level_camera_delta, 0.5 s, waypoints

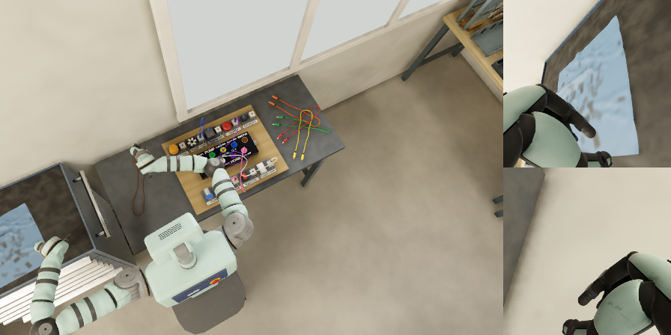R -394 1680 685, 20 73 65, -96 0 29, 10, tips 13 23 104, 13 56 105, 5 36 62. L -722 1632 186, -10 97 -24, 93 0 -37, 10, tips 13 -24 104, 13 -56 105, 5 -36 62. Base. Camera 2694, 7 94 33, 100 -7 0

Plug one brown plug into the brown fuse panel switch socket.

R499685498507498498499t500500500i500501500m500500500 Lt500500500i500500500m500500500 B500500500
